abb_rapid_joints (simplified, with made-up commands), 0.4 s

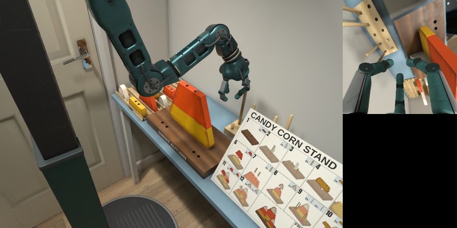R joints 5 11 107 -23 -85 -140, 488 -64 234, 6 7 -100, -67 74 1, 35, tips 0 -25 153, 22 13 152, -23 13 152. Torso joints 827. Base. Camera -94 -629 780, 39 67 -63, 86 -51 -2
MoveAbsJ [4.5,11.2,106.7,-22.7,-84.8,-139.7], v10, fine, tool0;
g_MoveTo 35.0;
Set_thumb [0.0,-25.3,152.7];
Set_index [22.5,13.0,152.4];
Set_middle [-22.7,13.1,152.4];
Set_torso [826.9];
Set_base [0.0,0.0,0.0];

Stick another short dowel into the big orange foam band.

MoveAbsJ [8.8,15.6,82.0,-21.0,-62.4,-136.4], v300, fine, tool0;
g_MoveTo 22.8;
Set_thumb [0.0,-18.9,152.2];
Set_index [17.5,10.4,152.3];
Set_middle [-17.8,10.6,152.3];
Set_base [-0.1,0.0,0.0];
